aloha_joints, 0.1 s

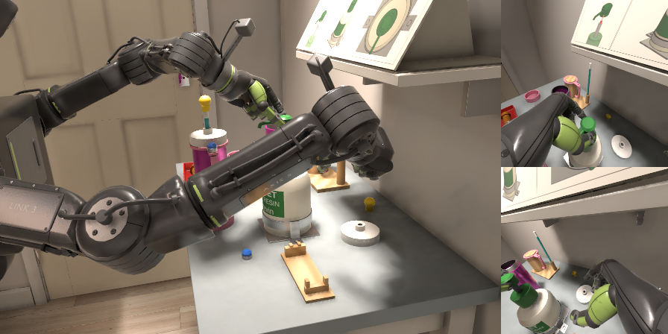R joints 82 33 -42 46 96 -77 12, 658 -223 198, -14 73 -67, 98 19 0, 41, tips 15 9 124, 15 86 125, 6 44 74, -10 40 66, -21 39 59. L joints 113 -3 -92 71 60 -98 143, 597 -61 238, 55 -28 -78, -47 -88 -1, 12, tips 18 -28 124, 15 -65 125, 7 -45 63, -10 -43 56, -22 -41 51. Torso joints 232. Base. Camera 382 -857 446, 17 92 -34, 98 -20 -5
[1.964, -0.049, -1.607, 1.235, 1.052, -1.712, 2.500, 0.13, 0.018, -0.028, 0.124, 0.015, -0.065, 0.125, 0.007, -0.045, 0.063, -0.010, -0.043, 0.056, -0.022, -0.041, 0.051, 1.436, 0.579, -0.729, 0.798, 1.682, -1.341, 0.208, 0.43, 0.015, 0.009, 0.124, 0.015, 0.086, 0.125, 0.006, 0.044, 0.074, -0.010, 0.040, 0.066, -0.021, 0.039, 0.059, 0.232, 0.000, 0.000, 0.000]

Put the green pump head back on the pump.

[1.945, -0.054, -1.618, 1.233, 1.054, -1.705, 2.501, 0.00, 0.020, -0.064, 0.108, 0.022, -0.030, 0.107, 0.007, -0.045, 0.063, -0.010, -0.043, 0.056, -0.021, -0.041, 0.051, 1.440, 0.575, -0.730, 0.787, 1.681, -1.342, 0.202, 0.43, 0.015, 0.009, 0.124, 0.015, 0.086, 0.125, 0.006, 0.044, 0.074, -0.010, 0.040, 0.066, -0.021, 0.039, 0.059, 0.232, 0.000, 0.000, 0.000]
